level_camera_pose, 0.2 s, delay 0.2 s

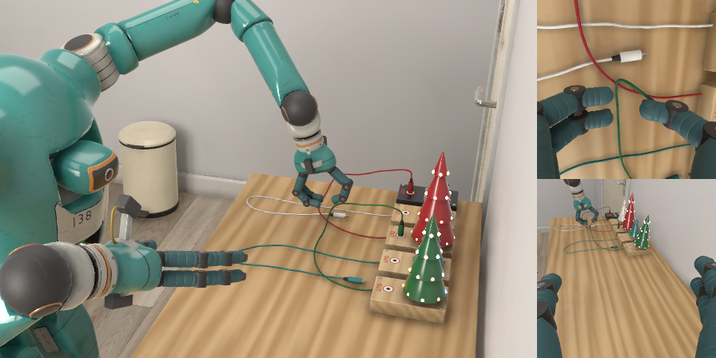R -95 522 814, 58 34 73, 81 -17 -57, 126, tips 0 -75 146, 12 74 147, -12 74 147. L 137 793 1453, 29 96 3, 90 -26 -35, 23, tips 0 20 130, 12 -19 131, -12 -19 131. Base. Camera 846, 0 45 89, 100 -1 0
R476630454558534573581483443126t500500500i500500500m500500500 L534698613529596503590474465023t500500500i500500500m500500500 B500500500

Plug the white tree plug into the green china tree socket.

R476631454 L536698617522596517596475515022i500501500
